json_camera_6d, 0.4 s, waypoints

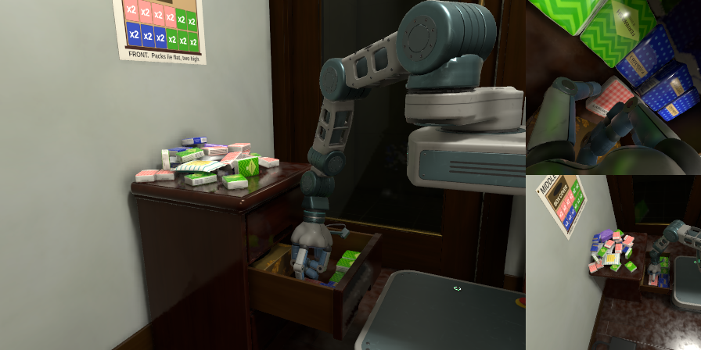R 120 285 977, -10 99 -2, -50 -7 -86, 62, tips 0 -41 157, -23 0 97, 0 40 158, 15 0 129. Base. Camera 793, -4 -97 -23
{"arm": {"position": [0.120, 0.285, 0.977], "rotation": [0.859, 0.080, -0.506, -0.502, -0.066, -0.862], "gripper": 0.062, "thumb": [0.000, -0.041, 0.157], "index": [-0.023, 0.000, 0.097], "middle": [0.000, 0.040, 0.158], "ring": [0.015, 0.000, 0.129]}, "base": [0.000, 0.000, 0.000]}

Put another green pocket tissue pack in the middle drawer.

{"arm": {"position": [0.096, 0.295, 0.937], "rotation": [0.858, 0.080, -0.507, -0.502, -0.067, -0.862], "gripper": 0.062, "thumb": [0.000, -0.041, 0.157], "index": [-0.024, 0.000, 0.098], "middle": [0.000, 0.041, 0.158], "ring": [0.017, 0.000, 0.127]}, "base": [0.000, 0.000, 0.000]}
